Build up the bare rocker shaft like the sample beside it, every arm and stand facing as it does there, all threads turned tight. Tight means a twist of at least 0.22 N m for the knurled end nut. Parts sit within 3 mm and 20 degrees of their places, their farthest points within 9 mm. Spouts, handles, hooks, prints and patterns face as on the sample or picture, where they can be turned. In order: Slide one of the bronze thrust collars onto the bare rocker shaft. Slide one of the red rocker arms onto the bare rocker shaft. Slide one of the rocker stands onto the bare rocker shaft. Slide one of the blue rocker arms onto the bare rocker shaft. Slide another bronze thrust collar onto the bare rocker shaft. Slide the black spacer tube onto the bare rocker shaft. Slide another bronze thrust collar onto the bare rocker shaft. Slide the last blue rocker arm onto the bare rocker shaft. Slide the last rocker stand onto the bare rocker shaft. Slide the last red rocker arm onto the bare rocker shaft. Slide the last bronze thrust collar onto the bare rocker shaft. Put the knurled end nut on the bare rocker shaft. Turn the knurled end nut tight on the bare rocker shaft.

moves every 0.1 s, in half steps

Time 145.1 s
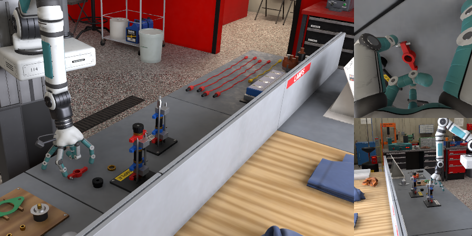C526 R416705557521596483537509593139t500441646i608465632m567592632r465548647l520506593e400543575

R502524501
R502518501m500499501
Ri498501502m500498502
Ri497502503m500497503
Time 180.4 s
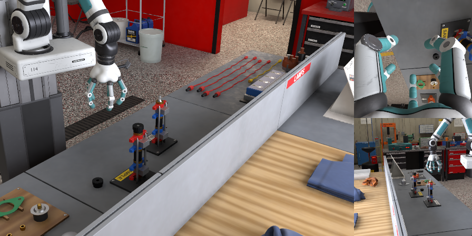C526 R438652582492599507488506401086t500443647i546485647m527538647r471539647l453485647e390513619

R441578463509474505500t500509500i489504500m493491500r507490500l511504500
R454582457509470504500t500509500i489504500m493490500r507490500l511504500
R469582452508466501500t500510500i495502500m497495500r503495500l511503500
R484580447506464496500t500511500i494502500m497495500r503495500l506502500
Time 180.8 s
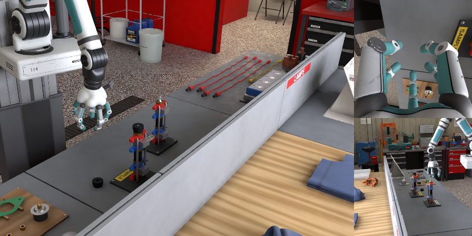C526 R428670572489599512511513401063t500454647i535489647m521529647r478530647l465489647e397520605

R497574441503464493500t500511500r503497500l505501500
R507568441501466492500t500507500m499498500
R516560440497466492500t500507499l502501499
R523556438495464492500t500504498i496501498m498497498r503496498l504502498
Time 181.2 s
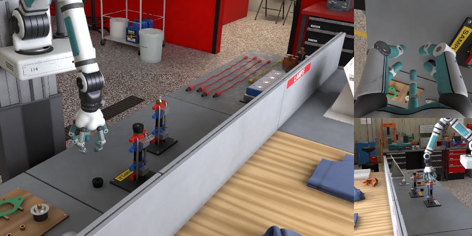C526 R430684559492599509538512408052t500465647i532490647m520527647r481527647l469490647e404531591

R530552437493464489500t500503500i500500499m500500499r500499500l500500499
R534548434492466488500t500501500m500501500
R535544436491470490500i502499501l498499501
R535542442490474492500
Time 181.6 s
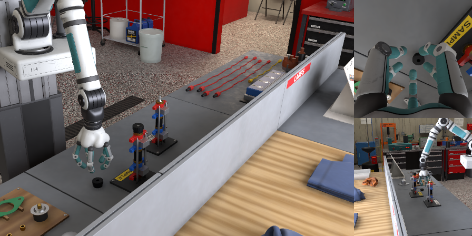C526 R437694545498600503560503420050t500467647i532490646m519527646r481526647l469490646e408542582

R528536459493482495500
R517528478496488499500
R508514490
hold
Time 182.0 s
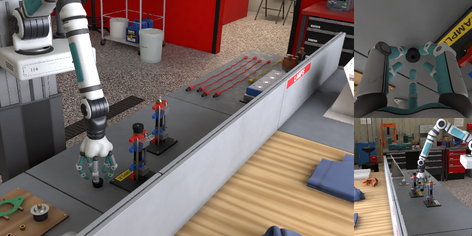C526 R440699540499600500566501425050t500467646i532489647m519527646r481526647l468490647e411548579

R502500501
hold
hold
R502502501
R502508501
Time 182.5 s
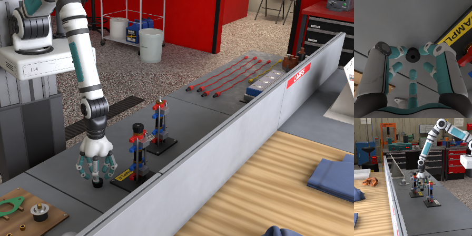C526 R440699540500600500566500425050t500467646i532489647m519527646r481526647l468490647e411547579

R502516501
R504522500
R503526499
R502526501
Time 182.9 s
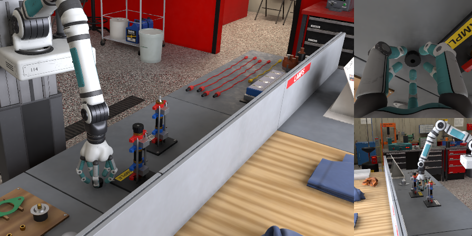C526 R440704540499600500566501425050t500467646i532489647m519527646r481526647l468490647e412551577

R502520501
R502514501
hold
hold
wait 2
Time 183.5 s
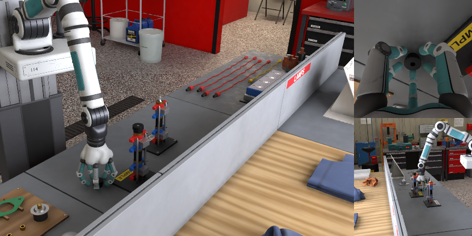C526 R440706540500600500566500425050t500467646i532489647m519527646r481526647l468490647e413553576

Rt500501500i498501500m500499500r502498500l502501500
Rt500505500i495502500m498496500r504495500l505502500
Rl505502500
Rt500505500i495502500m497496500r504495499l505502500
Rt500505500i495502500m497496500r504495499l505502500
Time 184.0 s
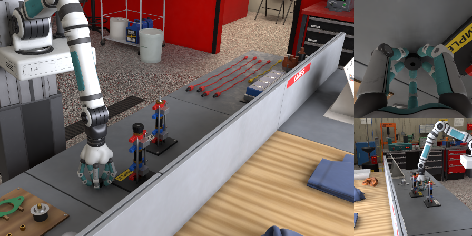C526 R440706540500600500566500425040t500472646i527491647m517523646r485522647l473491647e413553576

Rt500505500i495502500r503495500l505502500
Rt500505500i495502500m497496500r500499500l506501500
Rt500499500i494501500m497496500r499501500l506501500
Rt500499499i499500499m497496500l501500499
